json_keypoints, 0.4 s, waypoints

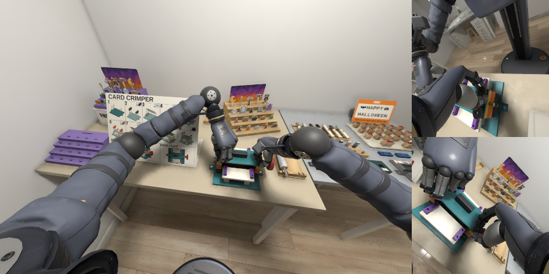R 493 -97 113, 0 0 -100, 94 34 0, 20, tips 15 28 124, 23 63 125, 6 63 124, -10 40 65, -21 39 59. L 476 53 113, -1 0 -100, 72 70 -1, 18, tips 16 -30 124, 24 -63 124, 6 -63 124, -10 -40 64, -21 -40 58. Base. Camera 131 21 521, 72 18 -67, 25 -97 0
{"right": {"points": [492.7, -97.0, 233.3, 474.5, -103.5, 113.2, 511.9, -90.0, 113.4], "thumb": [14.8, 28.4, 123.6], "index": [23.2, 63.1, 124.5], "middle": [6.4, 63.1, 124.2], "ring": [-9.5, 40.4, 64.6], "little": [-21.1, 39.3, 58.5]}, "left": {"points": [477.1, 53.1, 233.5, 489.7, 65.8, 113.3, 462.8, 39.6, 113.6], "thumb": [15.8, -30.4, 124.1], "index": [23.6, -62.6, 124.5], "middle": [5.8, -63.2, 124.5], "ring": [-9.6, -40.0, 63.8], "little": [-20.9, -39.6, 57.5]}, "base": [0.0, 0.0, 0.000]}

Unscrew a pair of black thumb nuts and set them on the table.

{"right": {"points": [492.8, -96.0, 232.9, 485.5, -104.1, 112.9, 499.8, -88.1, 112.9], "thumb": [17.8, 52.4, 115.6], "index": [22.2, 53.1, 121.5], "middle": [5.4, 54.1, 120.1], "ring": [-9.5, 40.4, 60.4], "little": [-20.1, 39.3, 55.5]}, "left": {"points": [476.8, 52.8, 233.3, 480.0, 63.4, 113.3, 473.1, 42.0, 113.3], "thumb": [16.7, -50.5, 117.2], "index": [21.9, -54.5, 121.7], "middle": [5.3, -55.2, 120.7], "ring": [-9.5, -39.9, 59.1], "little": [-20.8, -39.6, 54.8]}}
